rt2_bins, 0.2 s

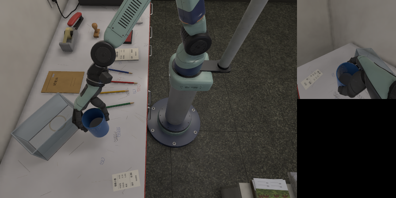R 402 404 957, -25 45 -86, 88 48 -1, 63, tips 15 9 124, 22 86 126, 4 89 125, -13 85 122, -28 84 109. Camera 216 632 1529, 1 -49 -87, -100 -2 0

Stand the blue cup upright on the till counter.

0 120 131 101 129 130 133 126 128 128 128 128 128 128 128 128 128 128 128 128 128 128 128
